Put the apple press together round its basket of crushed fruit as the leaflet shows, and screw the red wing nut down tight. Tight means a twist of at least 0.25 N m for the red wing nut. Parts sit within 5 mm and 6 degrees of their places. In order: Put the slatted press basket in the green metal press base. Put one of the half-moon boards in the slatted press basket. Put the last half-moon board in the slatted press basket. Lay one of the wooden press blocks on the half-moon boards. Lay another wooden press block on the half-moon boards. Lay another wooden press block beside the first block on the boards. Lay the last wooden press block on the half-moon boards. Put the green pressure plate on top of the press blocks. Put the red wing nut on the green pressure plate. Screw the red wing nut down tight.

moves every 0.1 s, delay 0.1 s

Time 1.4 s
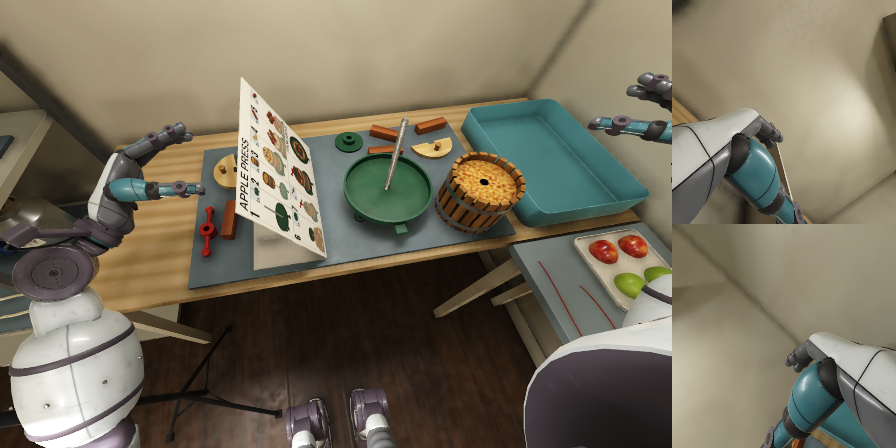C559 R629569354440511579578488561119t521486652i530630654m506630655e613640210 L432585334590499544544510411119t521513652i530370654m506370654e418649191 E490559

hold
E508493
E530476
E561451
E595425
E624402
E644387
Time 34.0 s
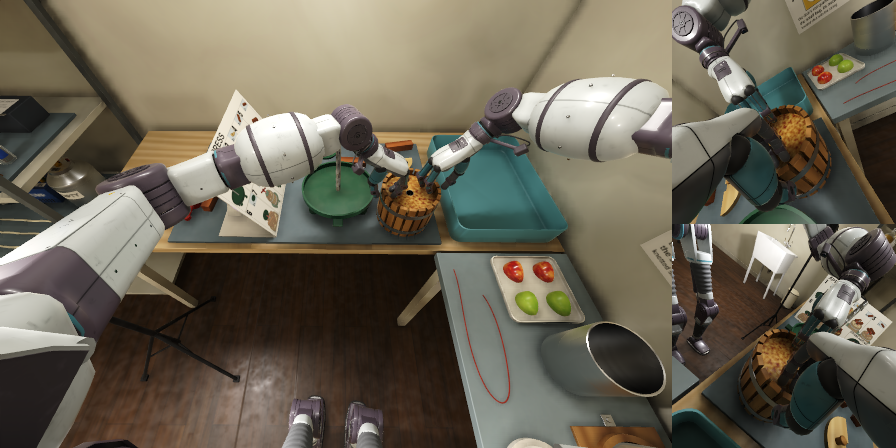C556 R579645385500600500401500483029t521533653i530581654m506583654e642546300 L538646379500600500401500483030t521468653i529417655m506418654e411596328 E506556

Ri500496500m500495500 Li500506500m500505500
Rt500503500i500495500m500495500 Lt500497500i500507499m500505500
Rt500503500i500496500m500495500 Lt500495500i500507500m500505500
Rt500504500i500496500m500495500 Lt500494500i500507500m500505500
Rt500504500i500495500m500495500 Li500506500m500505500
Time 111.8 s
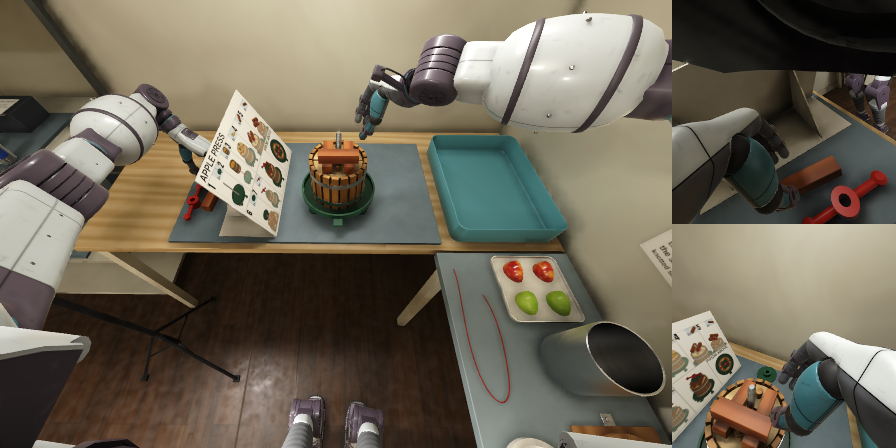C556 R521599399466594508495490599038t522529653i530587655m505587655e637534306 L390659408499599483401500511047t521476654i530409655m506409654e382582319 E506556

R543479527514496483500e509484490
R542477527515496484500e509485489
R542478525516497484500e510490488
R541480525516498485500e510495488
R539482523515499487500e509498490
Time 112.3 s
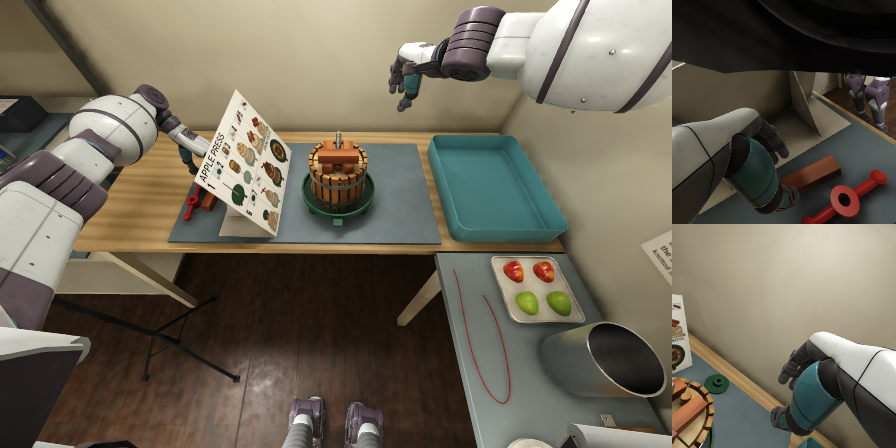C556 R545588413493595532482467593038t522529653i530587655m505587655e642527300 L390659407498599483401500511047t521476654i530409655m506409654e381582318 E506556

R532486519512500490500
R522491513508500493500
R511493508505500496500
hold
hold
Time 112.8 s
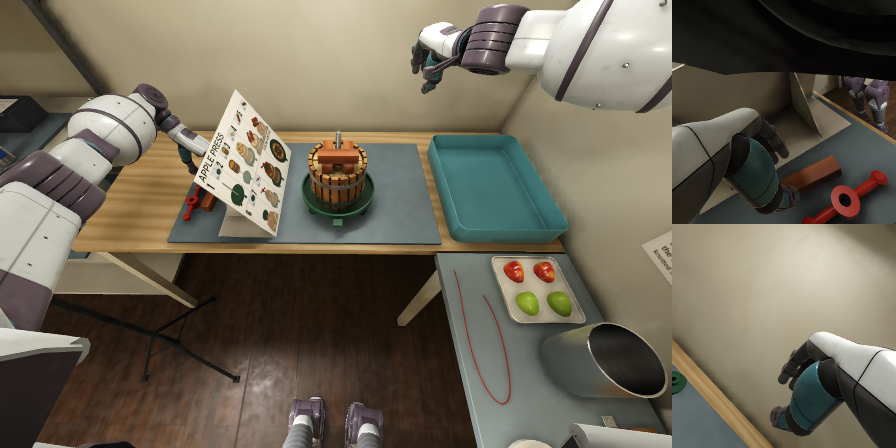C556 R557582421505588546476456587038t522529653i530587655m505587655e645526296 L389658407498599483401500511047t521476654i530409655m506409654e381582318 E506556

hold
L501509499
L502520498
L502526498
L500523500
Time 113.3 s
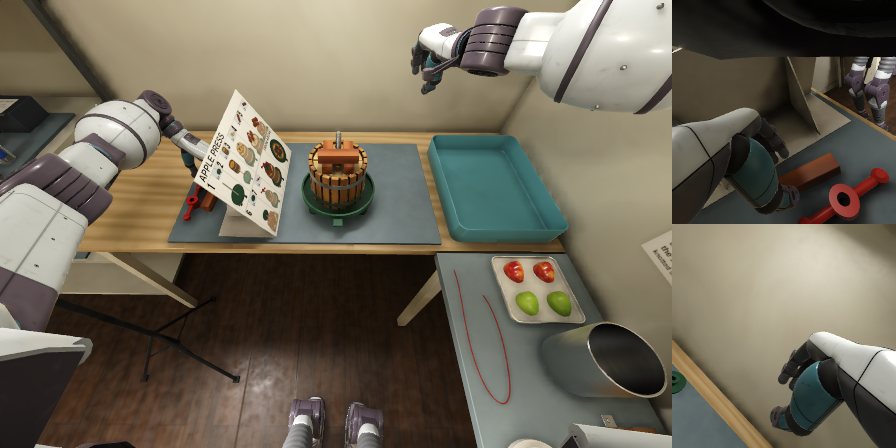C556 R557582421505588546477456587038t522529653i530587655m505587655e645526296 L390664406499598483401500511047t521476654i530409655m506409654e382584318 E506556

L500519500
L500516500
L500509500500500501500
L500503500
hold
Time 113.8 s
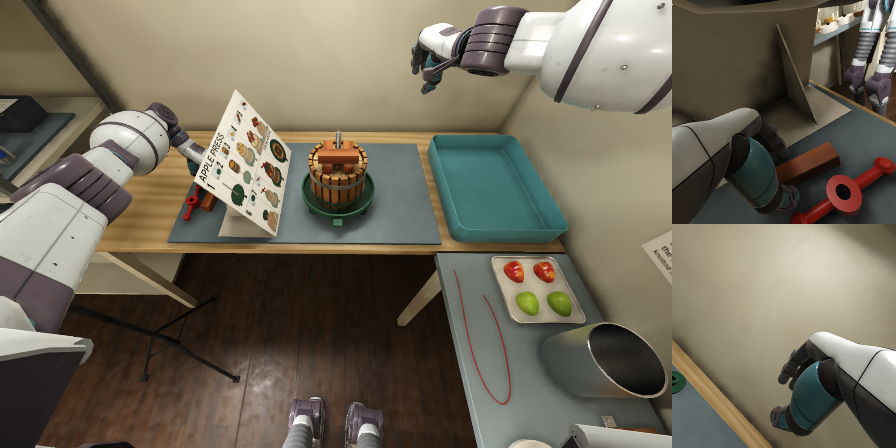C556 R557582421505588546477456587038t522529653i530587655m505587655e645526296 L390672406498598483401500511047t521476654i530409655m506409654e388586321 E506556

hold
Lt500498500i500502500m500502500
Lt500495500i500505500m500505500
Lt500495500
Lt500495500i500505500m500505500
Lt500495500i500505500m500505500
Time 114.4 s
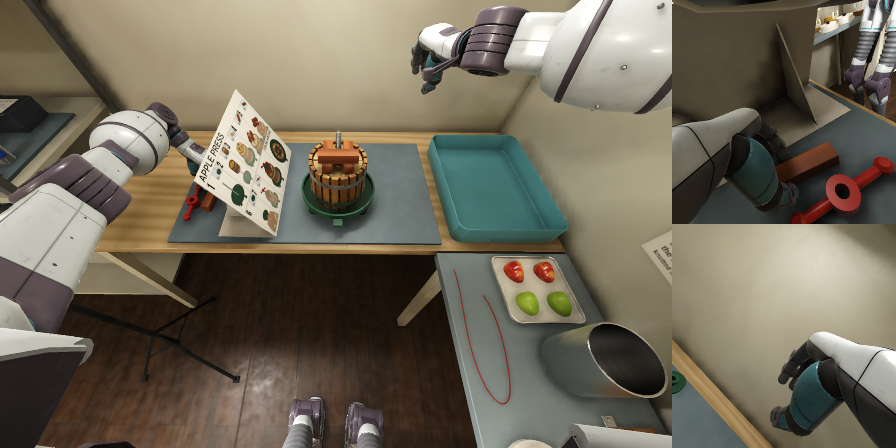C556 R557582421505588546477456587038t522529653i530587655m505587655e645526296 L390672406498598483401500511038t522472654i530414655m506413654e388586321 E506556

Lt500495500i500505500m500505500
Lt500495500i500505500m500505500
Lt500495500i500505500m500505500
Lt500500499i500501500m500502500
Lt500493498i500504499m500502499
Lt501485496i499508497m500503498
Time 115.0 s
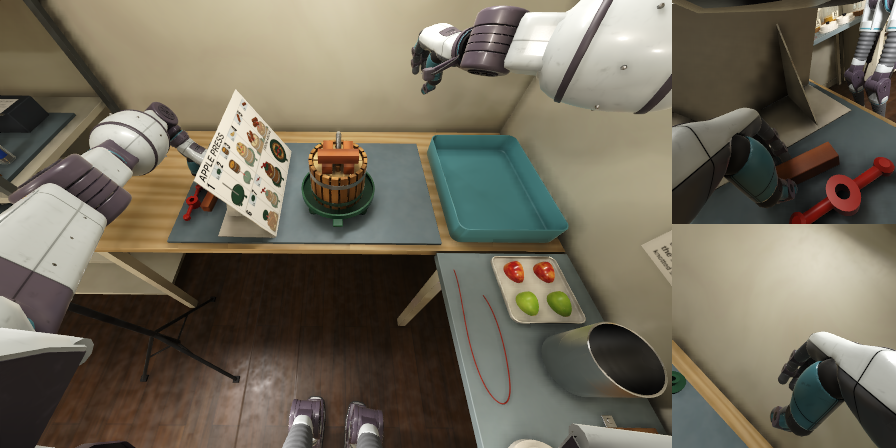C556 R557582421505588546477456587038t522529653i530587655m505587655e645526296 L390672406498598483401500511027t522467654i530420655m506420655e388586321 E506556

Lt501479494i499512496m500505497
L500498500t501481495
L500487501m501506498
L501473502500499500500t502482495
L501458506501498500500e480484493
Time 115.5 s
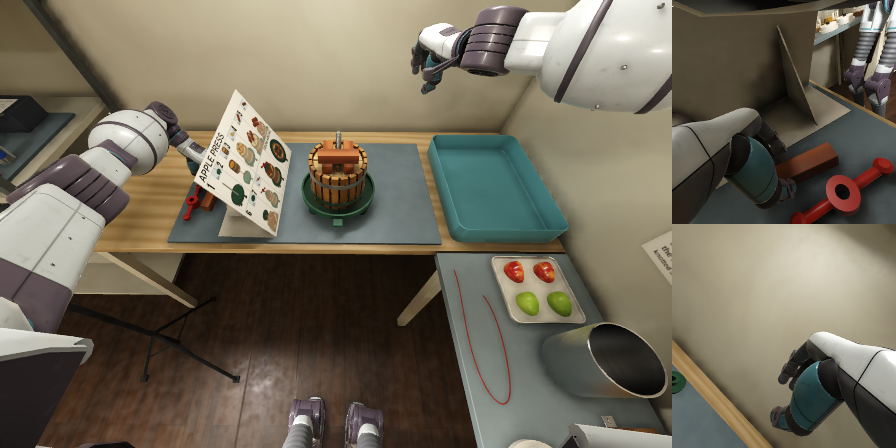C556 R557582421505588546477456587038t522529653i530587655m505587655e645526296 L390670406498598483401500511025t521465653i529420654m506420654e387586320 E506556

L501449510500496501500e483479496
L501444514500495501500e488477501
L502446516500495501500e493478504
L502445517500495501500e496477507
L502443518500494501500e499475508
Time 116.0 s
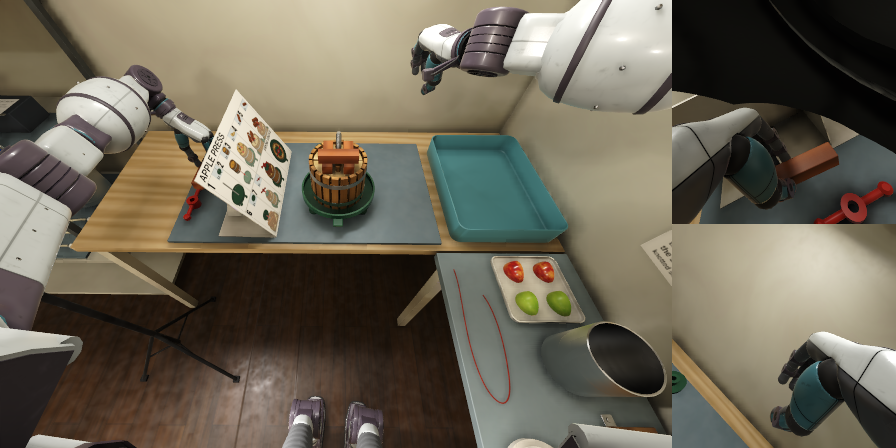C556 R557582421505588546477456587038t522529653i530587655m505587655e645526296 L390645412497599483400498504025t521465653i529420654m506420654e379576319 E506556

L502445517500494501500e502475509
L503445517500494501500e504475510
L508446517500494501500e506475511
L515448518500494501500
L526453518500494501500
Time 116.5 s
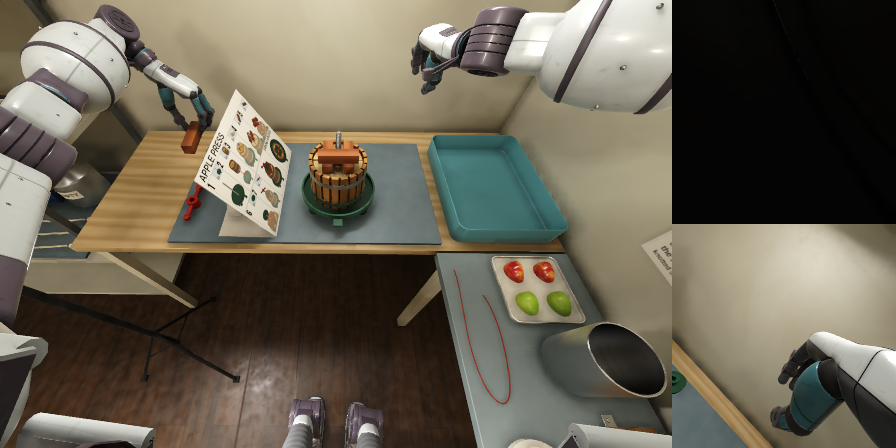C556 R557582421505588546477456587038t522529653i530587655m505587655e645526296 L392616421497599483400496493025t521465653i529420654m506420654e380563324 E506556

L535460516500494501500
L544467514500493501500
L548472512500492501500
L553479508500489501500e501500500
L555485502500485501500e494505495
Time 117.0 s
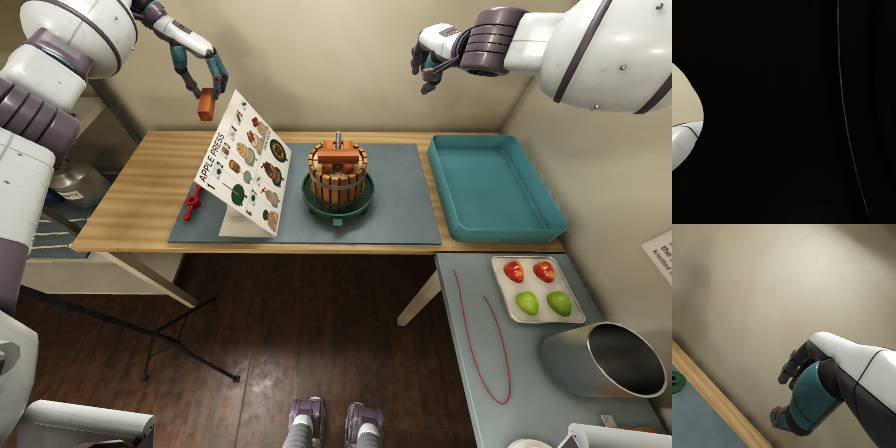C556 R557582421505588546477456587038t522529653i530587655m505587655e645526296 L411596429497598482402494481025t521465653i529420654m506420654e385557329 E506556

L555492496499480501500e488510490
L556497491499477501500e486512488
L555502487499474502500
L555505484498472502500
L555505484498472501500
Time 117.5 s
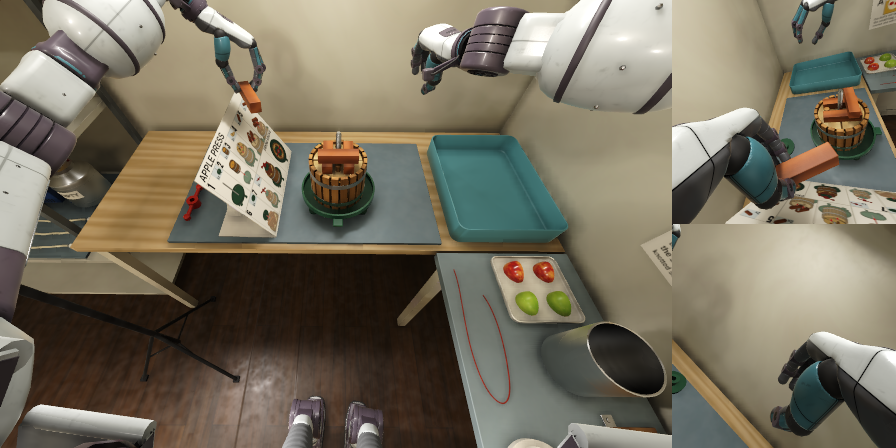C556 R557582421505588546477456587038t522529653i530587655m505587655e645526296 L440592428499598479415488448025t521465653i529420654m506420654e381561325 E506556

L555506484497472501500
L554508483498472500500e499504498
L553511481500472499500
L550514479503472498500
L549518477505472498500
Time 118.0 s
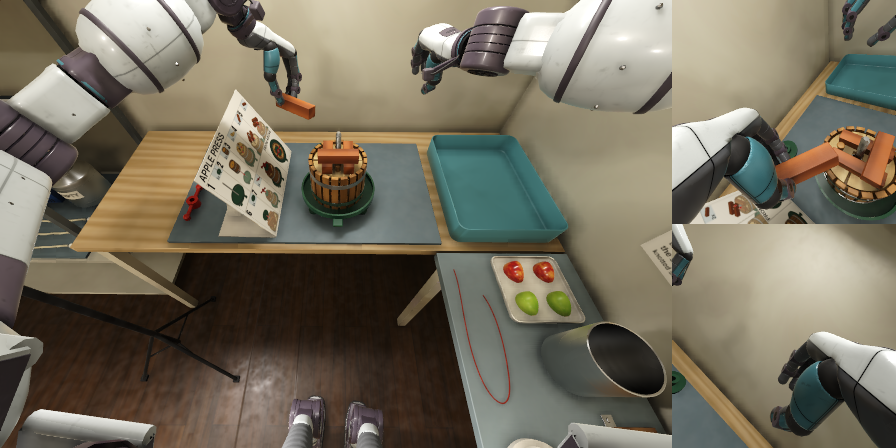C556 R557582421505588546477456587038t522529653i530587655m505587655e645526296 L468595419508597477452484414025t521465653i529420654m506420654e380564324 E506556

L546522476507473498500
L543523477509476498500
L534521480508481499500e511516502
L524515486507487500500
L512507493504493500500
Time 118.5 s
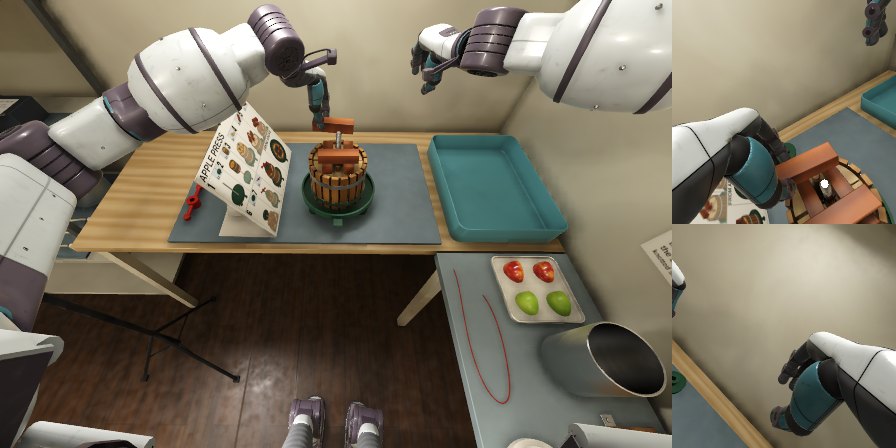C556 R557582421505588546477456587038t522529653i530587655m505587655e645526296 L492606409518598495494496400025t521465653i529420654m506420654e384573324 E506556

L504504497
hold
hold
L498508500500500499500
L497516499501500498500
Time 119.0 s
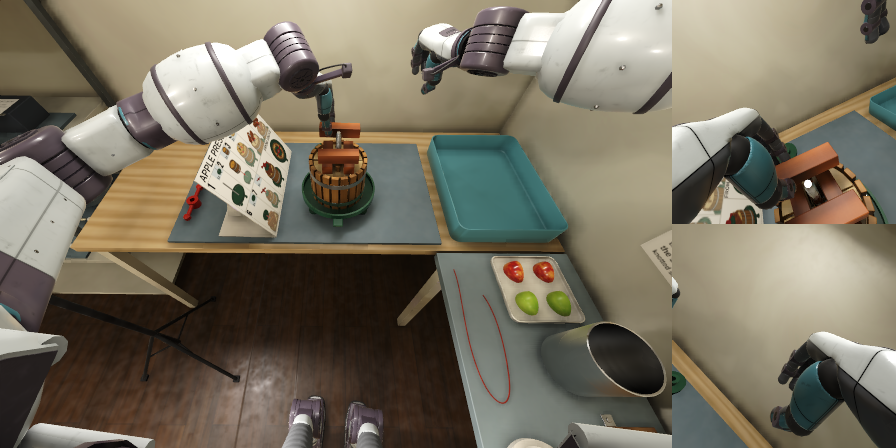C556 R557582421505588546477456587038t522529653i530587655m505587655e645526296 L495608408518598500500500400025t521465653i529420654m506420654e386575325 E506556

L496520499501500498500
L497517499500500498500
L499515500
L500513500
L500507500t503482495i500513496m499506498
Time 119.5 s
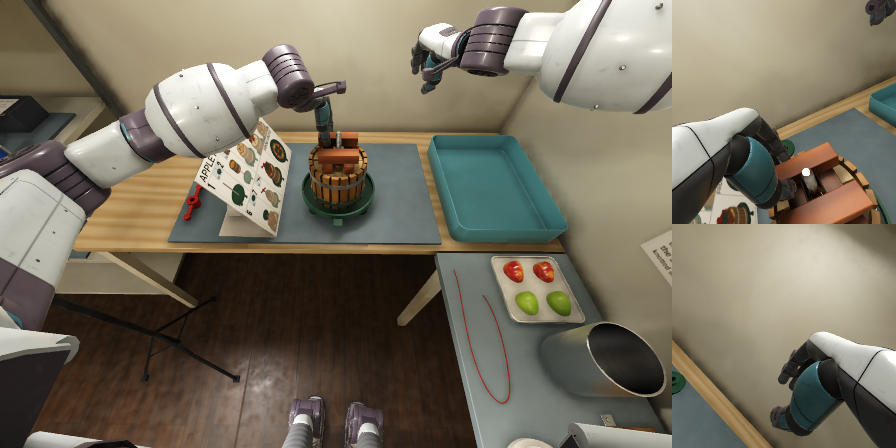C556 R557582421505588547477456587038t522529653i530587655m505587655e645526296 L494616407520598500500500400025t521465653i529420654m506420654e384579321 E506556

L500503500
hold
hold
L500502500500500500500t502486497i500509498m501504499
Lt501495499i500503499m500501499
Lt500501500i500499500m500499500
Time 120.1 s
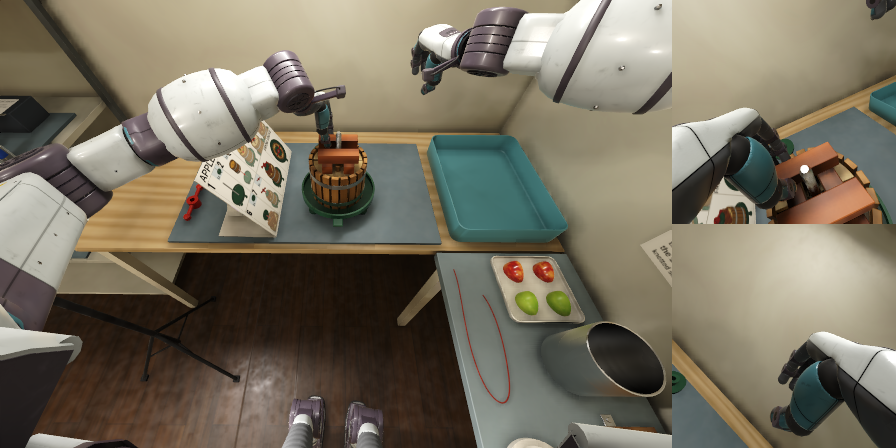C556 R557582422505588546477456587038t522529653i530587655m505587655e645526296 L494618408521598501500501400025t522465653i530420655m505419654e384580321 E506556

hold
Lt500501500i500499500m500499500
Lm500499500
Lt500503500i500497500m500497500
Lt500503500i500497500m500497500
Lt500503500
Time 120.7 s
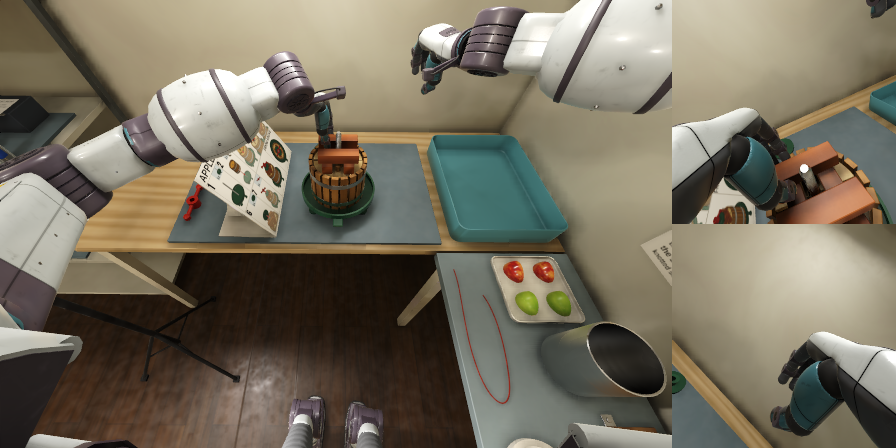C556 R557582421505588546477456587038t522529653i530587655m505587655e645526296 L494618407520598501500501400031t521469653i530417655m505417654e383580321 E506556

Lt500501500i500498500m500498500
hold
Lm501499500
Li500499500
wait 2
L500488500t500504500i500496500m500496500e498492503
L499476501t500507500i500493500m500493500e498486505
L498466506500501500500t500510500i500490500m500490500
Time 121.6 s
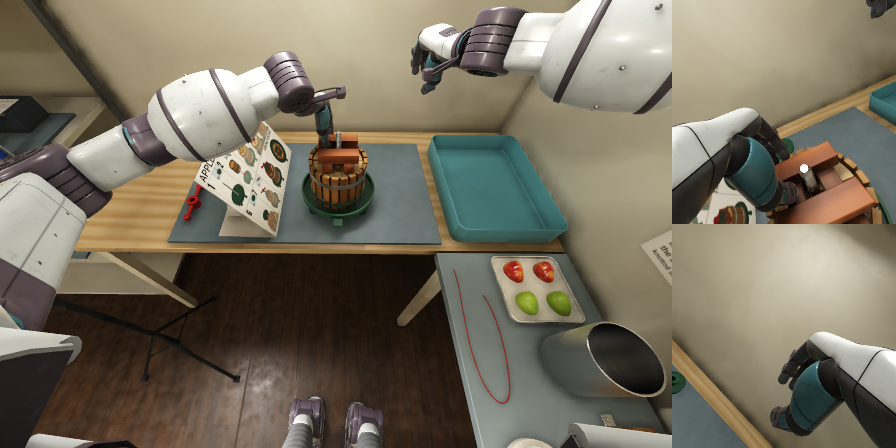C556 R557582421505588546477456587038t522529653i530587655m505587655e645526296 L494617407521598501500500400037t521471653i530413655m506413654e383579321 E506556

L496467514500503501500t500509500i500492500m500491500
L491480530500505502500i500495500
L488496543500507503500
L490515547500509504500e514496510
L494527544501510504500e517501510
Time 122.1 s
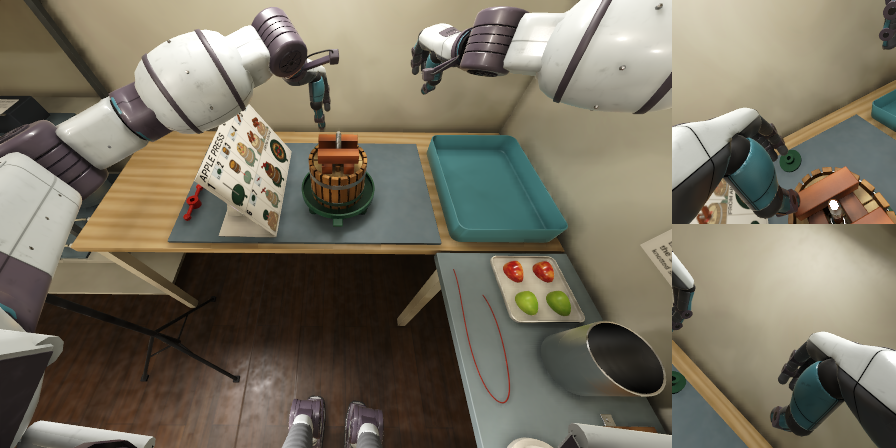C556 R557582421505588547477456587038t522529653i530587655m505587655e645526297 L490605419518598499494500400059t521482653i530402655m506402654e386572326 E506556

L498537539501510504500e519507509
L501541534502510503500e522511509
L502543533502509503500e524512508
L502542533502509503500e526511509
L502545532502509504500
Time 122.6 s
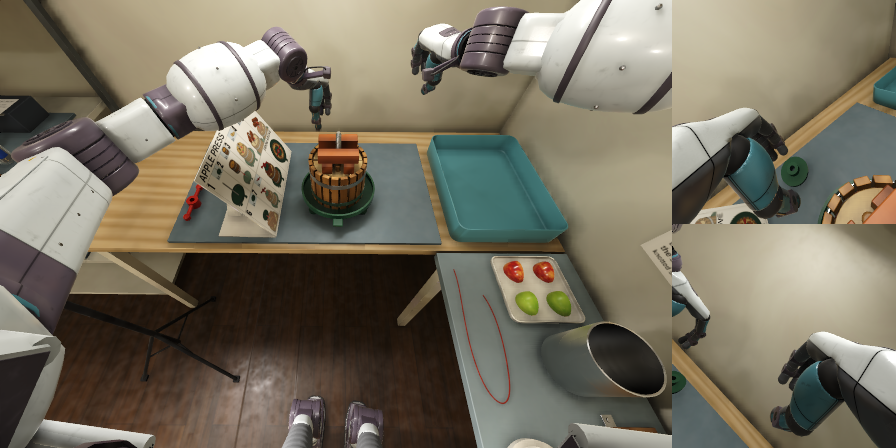C556 R557582421505588547477456587038t522529653i530587655m505587655e645526296 L488623438511599497476500403060t521482653i530402655m506402654e397575331 E506556

L502546532502509504500
L503544533503509503500
L503543532503509503500
L502542531503509503500
L502538530503508503500
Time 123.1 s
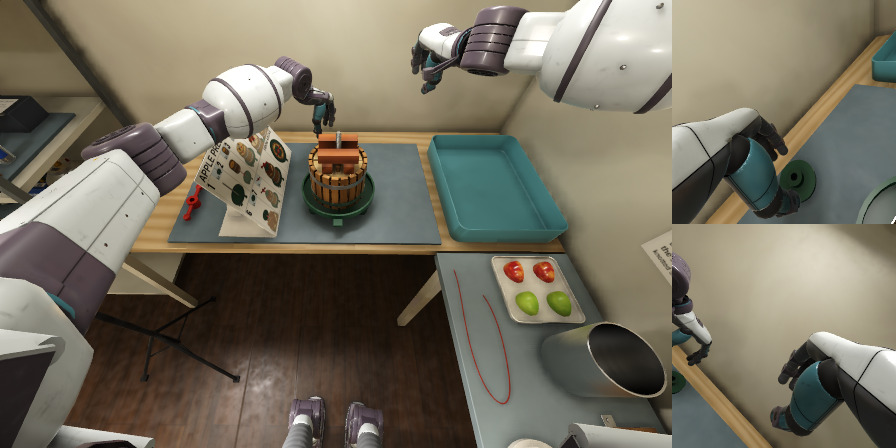C556 R557582421505588546477456587038t522529653i530587655m505587655e645526296 L489645455504600497460499408060t521482653i530402655m506402654e415581336 E506556

L501531524503506503500
L501523516502505503500
L500511509
hold
L500501500
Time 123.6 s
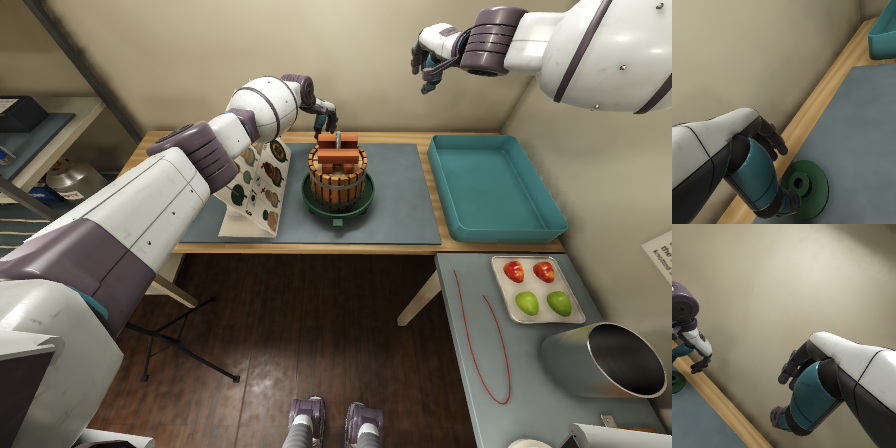C556 R557582421505588546477456587038t522529653i530587655m505587655e645526296 L489659465500600499450499413060t521482653i530402655m506402654e436582340 E506556

L500502499501500500500
hold
L500500501
L501501500
L501510499
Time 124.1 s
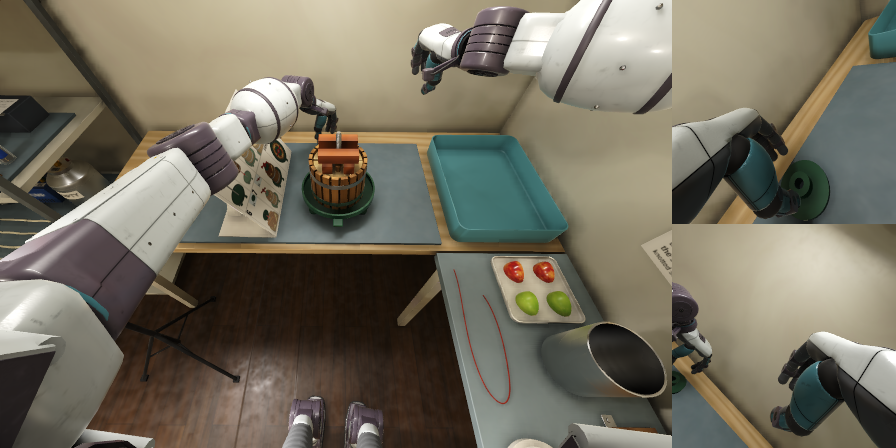C556 R557582421505588546477456587038t522529653i530587655m505587655e645526296 L489660466500600500450500413060t521482653i530402655m506402654e436583340 E506556

L501521497
L501527498
L501526499
L501521500
L501517500
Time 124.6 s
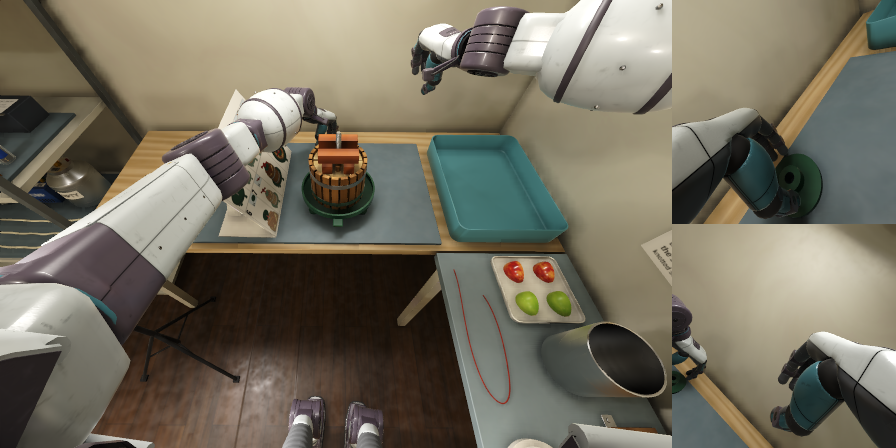C556 R557582421505588546477456587038t522529653i530587655m505587655e645526296 L489669465500600500450500413060t521482653i530402655m506402654e442586339 E506556

L500509500
hold
L499502500i500499500
hold
hold
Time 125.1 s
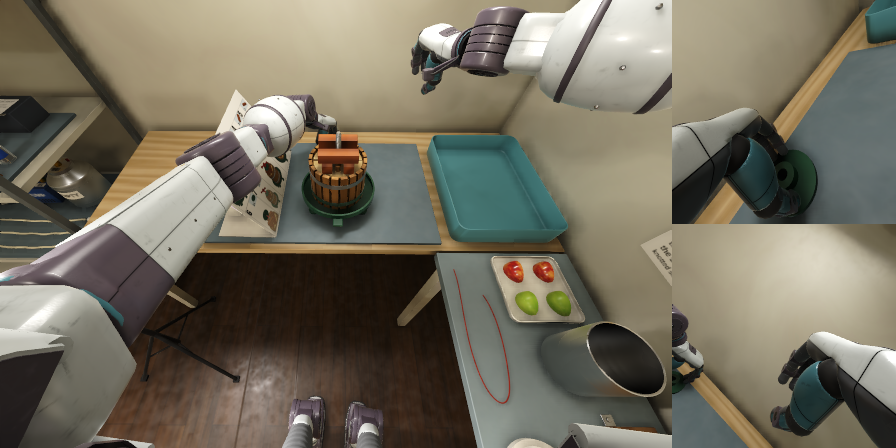C556 R557582421505588547477456587038t522529653i530587655m505587655e645526296 L490674465500600500450500413060t521482653i530402655m506402654e447587339 E506556

Lt500497500i500501500m500501500
Lt500495500i500505500m500504500
hold
Lt500495500m500504500
Lt500496500i500505500m500504500
Lt500496500i500505500m500504500
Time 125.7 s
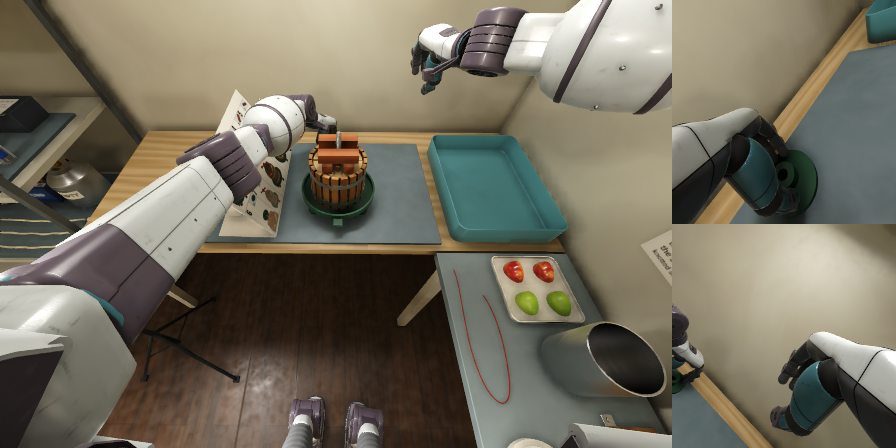C556 R557582421505588546477456587038t522529653i530587655m505587655e645526296 L490673465500600500450500413053t521479653i530405655m506406654e447587339 E506556

Lt500496500i500505500m500504500
Lt500496500i500505500m500504500
Lt500496500i500505500m500504500
Lt500495500i500505500m500504501
Lt500495500i500505500m500504501
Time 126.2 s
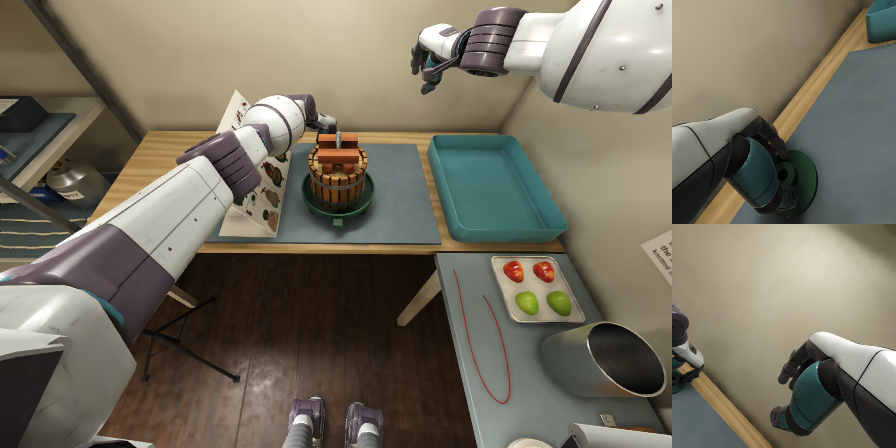C556 R557582421505588546477456587038t522529653i530587655m505587655e645526296 L490673465500600500450500413043t521475653i530411655m506412654e447587339 E506556

Lt500500499i500505500m500505500
Li500506500m500506500
Lt500501500i500506500m500506500
Li500506500m500505500
Li500507500m500506500
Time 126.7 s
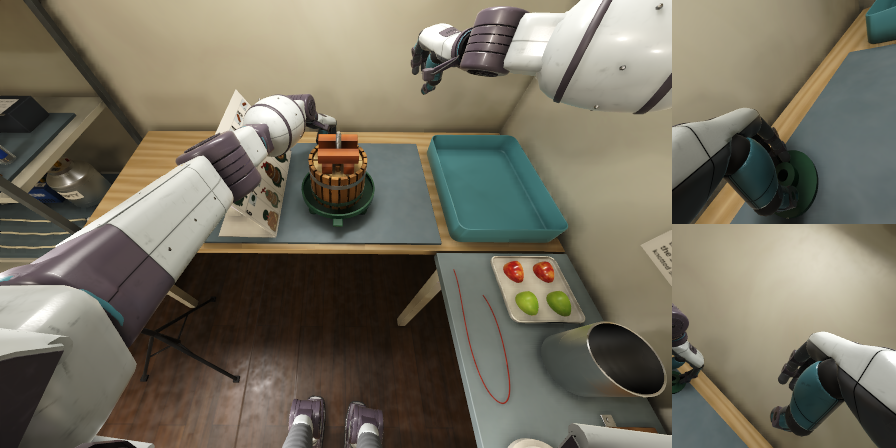C556 R557582421505588546477456587038t522529653i530587655m505587655e645526296 L490673465500600500450500413037t521476653i530418655m506420655e447587339 E506556

Li500507499m500500499
Li500507499
Lt501492499i500505498m500504498
Lt501482497i500510497m500508498
Lt502473494i500516495m500511497
Lt502472493i499517494m500511496
L498500499i499517494m501512496
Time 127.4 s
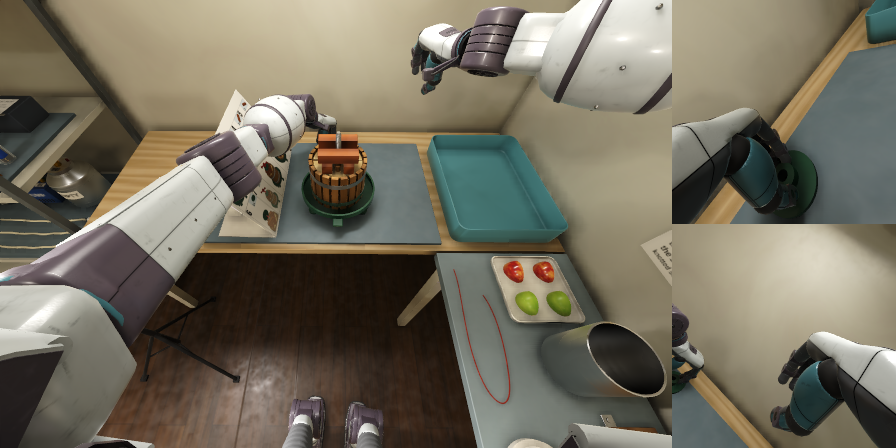C556 R557582421505588546477456587038t522529653i530587655m505587655e645526296 L490673465500600500450500413031t521474653i530423655m506421655e447587339 E506556

L498489499
L498475497e468494501
L500458490500502500500t503473493e451489499
L501447479500504500500e443487496
L501447470499505499500e444489493
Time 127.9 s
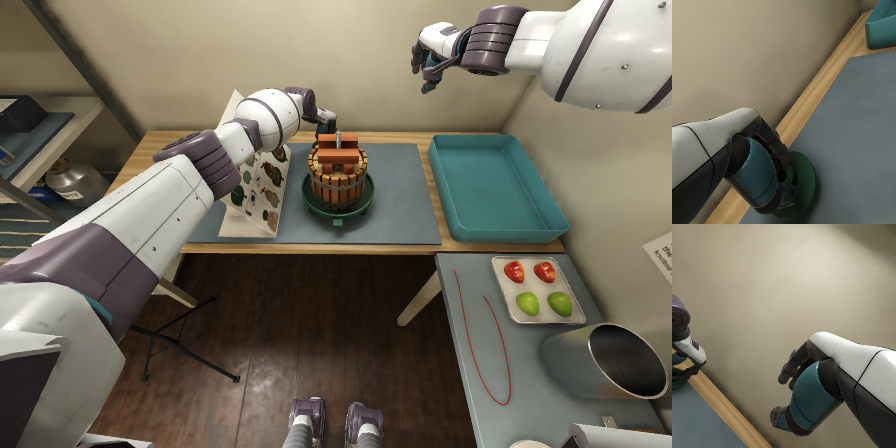C556 R557582421505588547477456587038t522529653i530587655m505587655e645526295 L490665463499600501449500414029t521473653i530425654m506422655e434585338 E506556

L501449468499505499500e450487493
L501451469499505499500e457486493
L501451469499505500500e462484494
L501449469498506500500e467483494
L501448468498506499500e471482495
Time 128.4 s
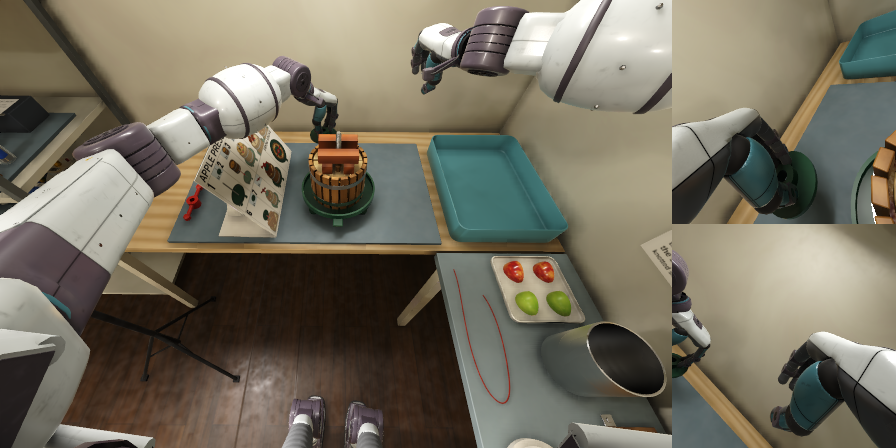C556 R557582421505588547477456587038t522529653i530587655m505587655e645526296 L490639448499600502442501418029t522473653i530425654m506422655e408579335 E506556

L501448468498506499500e474482495
L501448469499505500500e477481495
L502448469499505500500e479480496
L502449469499506500500e481480496
L503451467499506500500e483482496
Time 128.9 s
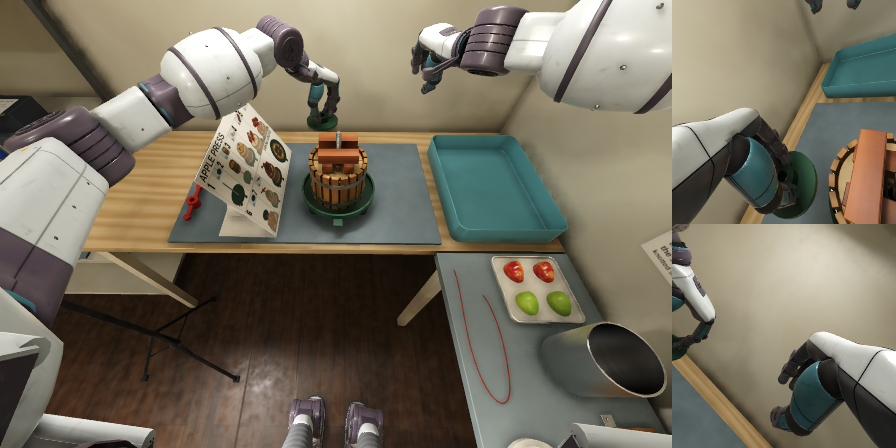C556 R557582421505588547477456587038t522529653i530587655m505587655e645526296 L491614432500600501435501424029t522473653i530425654m506422655e394570331 E506556

L506455463499506500500e485484495
L513465457499506500500e488488496
L519477452498506500500e490493496
L524490450498506500500e494499497
L524495455499505500500e496501497
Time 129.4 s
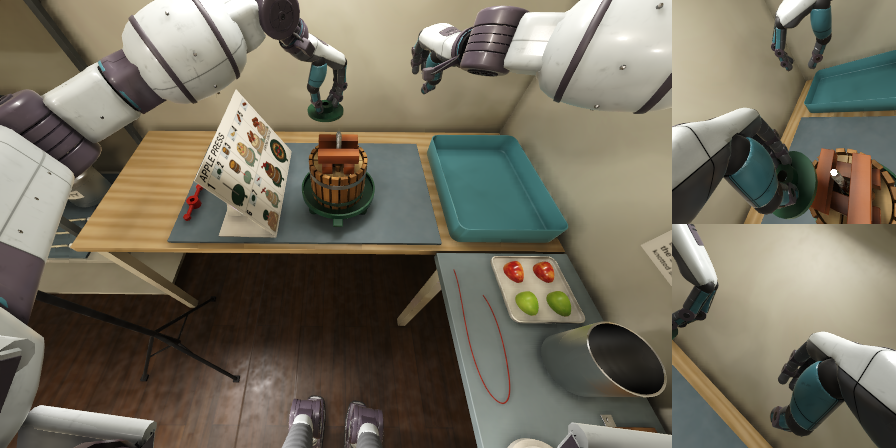C556 R557582421505588546477456587038t522529653i530587655m505587655e645526296 L496595412500600501427500432029t522473653i530425654m506422655e387563329 E506556

L517504470e499504498
L508512485499502500500t501473493i499514495e499506498
L502511495
hold
hold
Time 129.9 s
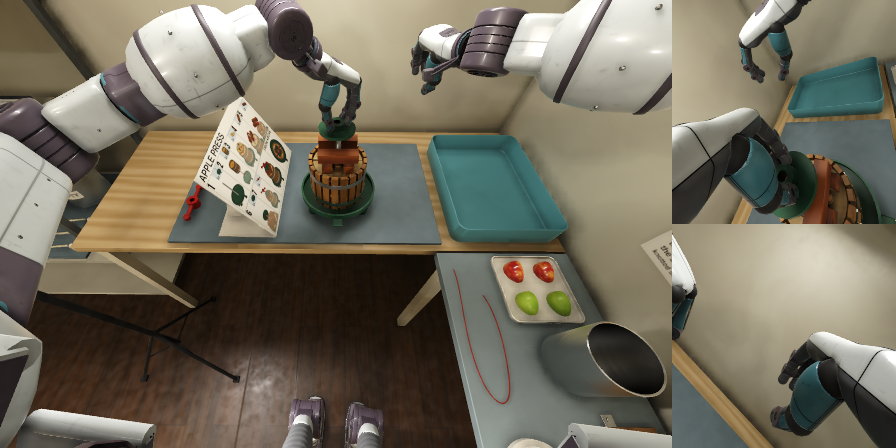C556 R557582421505588546477456587038t522529653i530587655m505587655e645526296 L503599398500600500423500436029t522473653i530425654m506422655e385565327 E506556

hold
hold
hold
hold
L500497499
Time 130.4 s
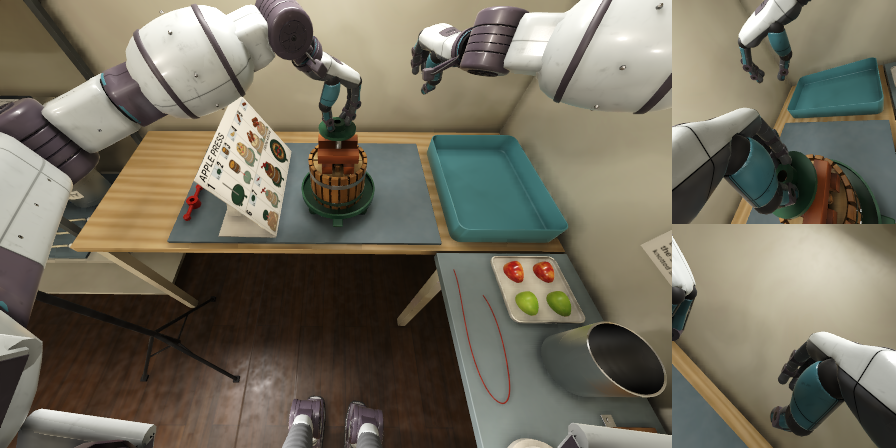C556 R557582421505588546477456587038t522529653i530587655m505587655e645526296 L503598399500600500423500436029t522473653i530425654m506422655e385565327 E506556

L501497499
hold
hold
hold
L500500500503500499500
L501502500505500498500t500473493m500512495
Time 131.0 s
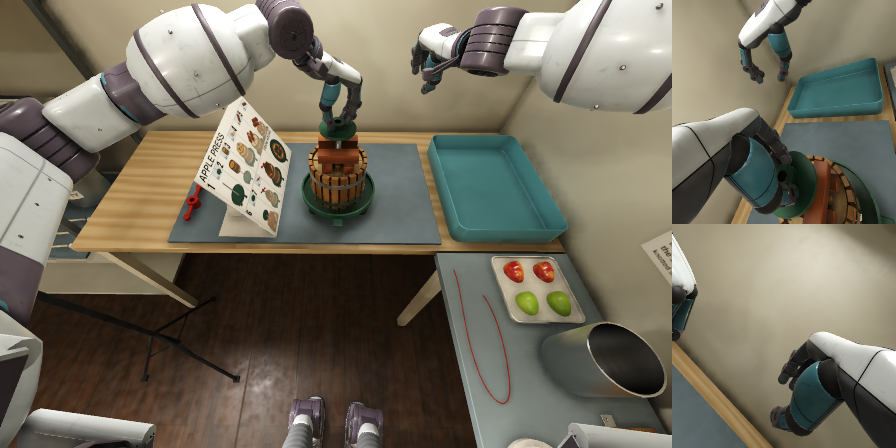C556 R557582421505588546477456587038t522529653i530587655m505587655e645526296 L503598398500600500423500436029t522473653i530425654m506422655e385565327 E506556

L501506500504500499500
L501508499
L500510499501500500500
L500510499
L500512500
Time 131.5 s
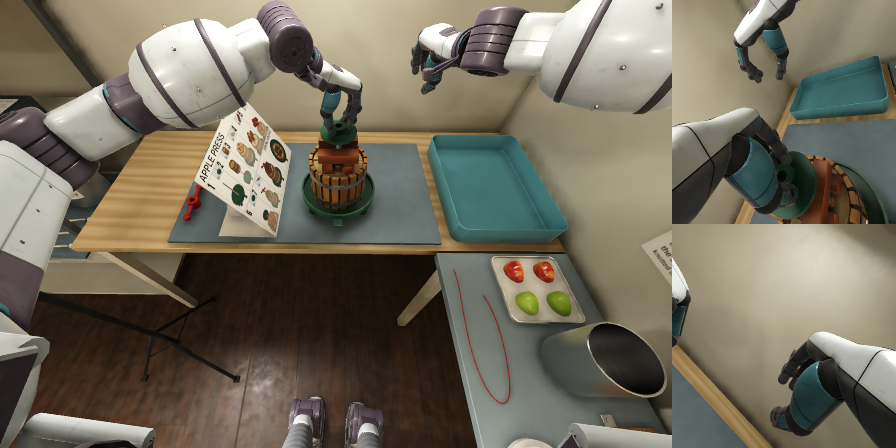C556 R557582421505588546477456587038t522529653i530587655m505587655e645526296 L504602399502600505424504436029t521473653i530425654m505422655e384568326 E506556

L500514500
L500516499
L500514499
L500507500
L500501500
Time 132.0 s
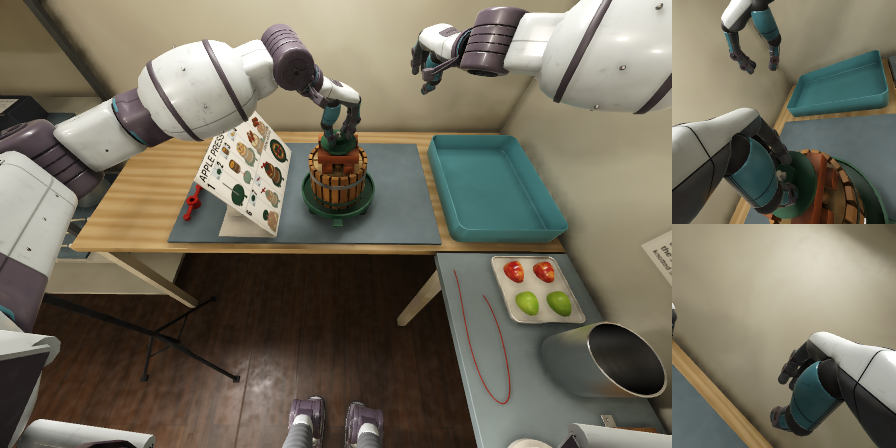C556 R557582421505588546477456587038t522529653i530587655m505587655e645526296 L504610399502600505424505436029t521473653i530425654m505422655e384572324 E506556

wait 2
L500500499t500480495i500510496m501510496
Lt500493499i500504499m500503499
Lt500501500i500499500m500499500
hold
Lt500501500i500499500
Li500499500m500499500
Lt500503500i500497500m500497500
Lt500506500i500491500m500492499
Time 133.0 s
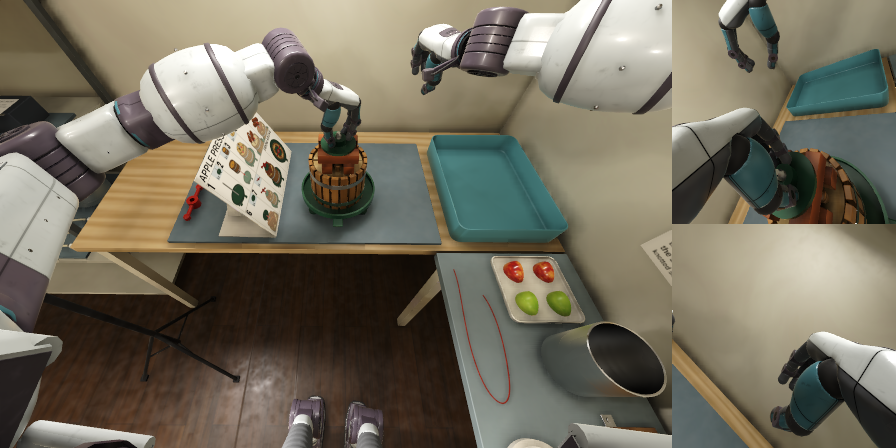C556 R557582421505588546477456587038t522529653i530587655m505587655e645526296 L504611399501600506424505436034t521475653i530422655m505419656e384573324 E506556

Lt500509500i500486500m501487499
Lt501510500i500486500m501488499
Lt501508500m501493500
Lt501506500
Lt500503500
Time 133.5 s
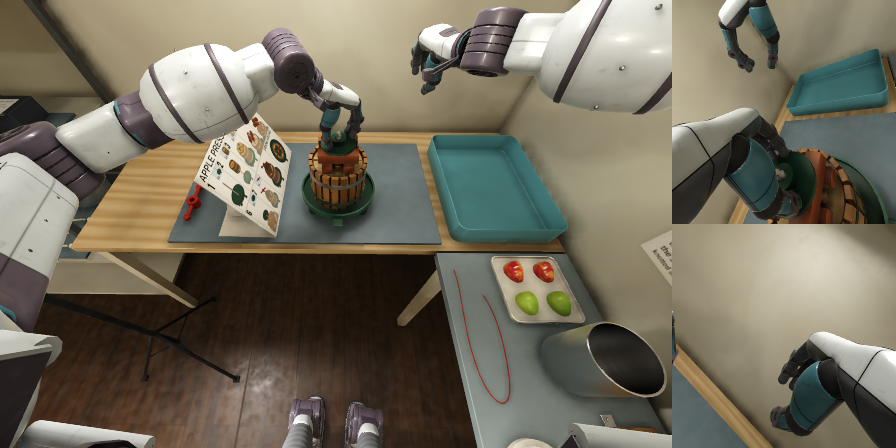C556 R557582421505588546477456587038t522529653i530587655m505587655e645526296 L504611399501600505424505436060t522486653i530406655m506405655e384573324 E506556

Lt500499500
Lt500497500
Lt500496500
Lt499496500
Lt499496500
Lt499496500
L500501501t500497500
L500501502t500497500
hold
